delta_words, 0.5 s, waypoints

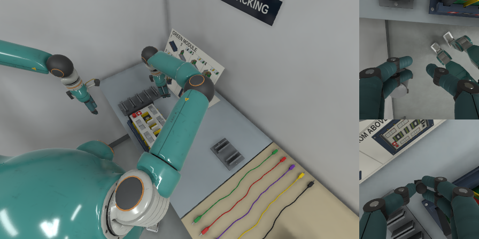R -81 647 580, 20 98 3, 7 1 -100, 7, tips 0 -12 145, 12 12 147, -12 12 146. L -396 583 433, 0 100 0, 60 0 -80, 20, tips 0 19 146, 12 -18 147, -12 -18 146. Base. Camera 770, -2 84 54, 100 2 0

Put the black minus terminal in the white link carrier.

R left 18 up 50 near 168 tipnear 1 cw 33 tipleft 1 close 7t500508497i500492497m500495498 L right 0 close 1t500500500i500500500m500500500 B500500500
